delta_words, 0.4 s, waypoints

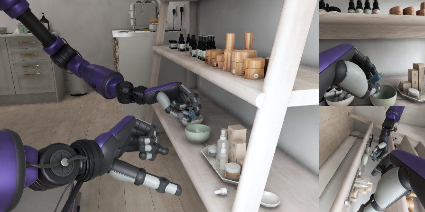R 8 380 680, 88 41 22, -16 -17 97, 101, tips 26 -13 218, 26 151 219, 11 77 131, -17 70 115, -38 68 104. L 131 378 1120, 64 59 -50, -77 56 -31, 23, tips 27 -57 218, 41 -105 219, 11 -107 219, -18 -75 98, -39 -73 89. Camera 487, -1 29 96, 100 3 0

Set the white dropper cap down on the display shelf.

R right 0 close 8t500499500i500481500m500500500r500500499l500500500 L right 27 down 3 away 14 tipaway 23 cw 3 tipright 4 close 16t501478494i499508497m499510496r500500500l501501500
